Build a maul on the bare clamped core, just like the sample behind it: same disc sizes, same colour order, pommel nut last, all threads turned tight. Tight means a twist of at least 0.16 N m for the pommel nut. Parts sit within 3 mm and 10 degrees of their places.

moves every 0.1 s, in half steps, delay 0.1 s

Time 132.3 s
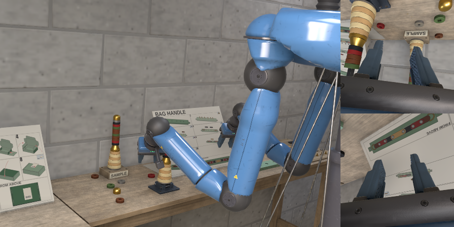C511 R573625708484581556404499473043e630614622 L487620611485569571402500480046e558615536

L429560442498492501500
L431566447498494499500
L439570457500494500500
L458564479
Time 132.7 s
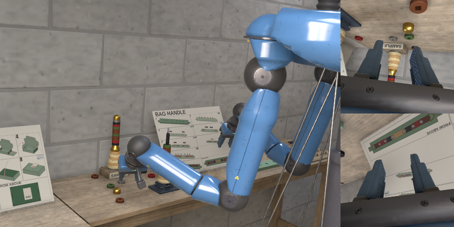C511 R573625708484581556404499473043e630614622 L472634599482569570403500475046e556615534

L478548496
L493526502
hold
hold
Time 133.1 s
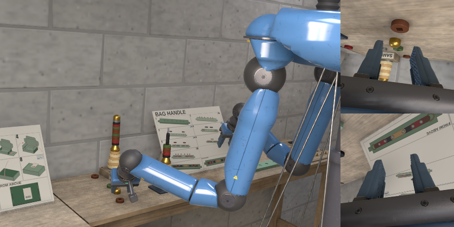C511 R573625708484581556404500473043e630614622 L467643597481569570403500474046e554615534

hold
L498518506
L496534514
L496536514
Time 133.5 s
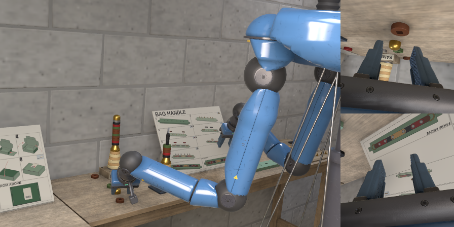C511 R573625708484581556404500473043e630614622 L467645598481569569404500474046e554615534

L497530512
L498522508
L499512504
hold
